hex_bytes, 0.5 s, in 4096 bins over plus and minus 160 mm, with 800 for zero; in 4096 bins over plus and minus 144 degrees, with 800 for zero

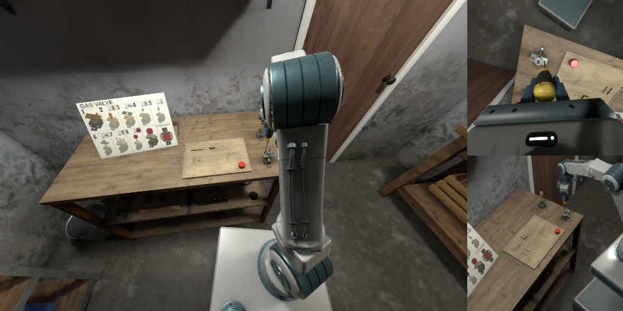R 161 468 537, 0 100 0, -87 0 -50, 33. Camera 691, 0 77 64, 100 0 0

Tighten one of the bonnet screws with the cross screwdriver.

8228247FE8037FF47BC9B
